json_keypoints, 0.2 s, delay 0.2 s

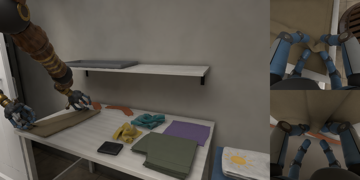R 817 184 46, 63 -26 -73, 61 75 26, 47, tips 0 -33 179, 33 0 179, 0 34 179, -31 0 179. L 397 303 47, 27 -64 -72, -75 -61 26, 45, tips 0 33 179, 33 0 179, 0 -32 179, -33 0 179. Base. Camera -260 -855 545, 85 45 -25, 46 -89 -3
{"right": {"points": [741.3, 214.9, 133.6, 796.2, 158.8, 36.9, 837.3, 208.9, 54.4], "thumb": [0.0, -33.2, 179.0], "index": [33.4, -0.1, 178.6], "middle": [-0.2, 33.5, 178.8], "ring": [-30.9, -0.2, 178.8]}, "left": {"points": [365.1, 379.5, 133.4, 372.8, 283.2, 55.1, 421.9, 322.9, 38.2], "thumb": [0.0, 32.8, 178.8], "index": [33.2, 0.2, 178.9], "middle": [0.2, -32.1, 179.2], "ring": [-32.8, 0.4, 178.9]}, "base": [0.0, 0.0, 0.000]}

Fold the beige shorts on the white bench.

{"right": {"points": [741.5, 218.6, 137.4, 797.2, 163.5, 41.0, 836.6, 211.6, 57.8], "thumb": [0.0, -32.1, 179.1], "index": [31.5, -0.2, 178.6], "middle": [-0.2, 32.2, 178.6], "ring": [-31.3, -0.1, 178.8]}, "left": {"points": [365.9, 382.7, 137.3, 374.1, 286.7, 58.9, 422.1, 325.6, 42.4], "thumb": [0.0, 31.6, 178.7], "index": [31.9, 0.0, 178.6], "middle": [0.4, -32.8, 179.4], "ring": [-31.7, 0.4, 178.9]}, "base": [0.0, -0.1, 0.000]}
